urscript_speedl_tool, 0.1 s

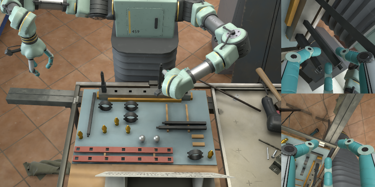R -410 941 915, 0 100 0, 14 0 99, 46, tips 0 -31 147, 27 16 147, -26 15 147. L 158 999 926, 15 60 79, -90 -24 35, 36, tips 0 26 147, 23 -13 146, -23 -13 147. Base. Camera 1186, 0 77 64, 100 0 0

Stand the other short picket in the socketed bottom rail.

speedl(in_tool([0.000, 0.000, 0.000, 0.00, 0.00, 0.00]), a=5) # right
rq_move(172) # right
set_thumb([0.000, 0.000, 0.000]) # right
set_index([0.000, 0.000, 0.000]) # right
set_middle([0.000, 0.000, 0.000]) # right
speedl(in_tool([-0.024, 0.005, -0.018, 0.00, 0.00, 0.00]), a=5) # left
rq_move(190) # left
set_thumb([0.000, 0.000, 0.000]) # left
set_index([0.000, 0.000, 0.000]) # left
set_middle([0.000, 0.000, 0.000]) # left
set_base([0.000, 0.000, 0.00])
